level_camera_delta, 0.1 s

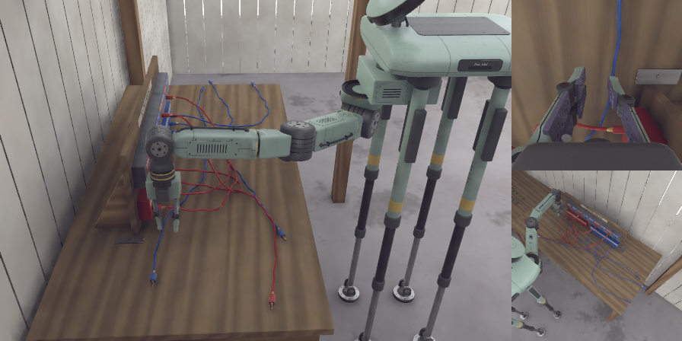R -229 869 1039, 0 100 -5, -100 0 -5, 30. Base. Camera 938, 1 56 83, 100 -1 0

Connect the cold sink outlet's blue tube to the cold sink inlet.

R498509492500494500500 B500500500
